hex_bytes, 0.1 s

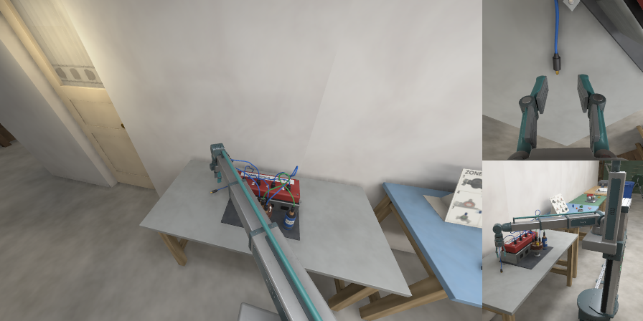R -156 762 763, -7 100 -4, 49 0 -87, 40. Base. Camera 901, 0 63 78, 100 0 0

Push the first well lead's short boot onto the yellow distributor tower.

81C7F089680079283A948800800800
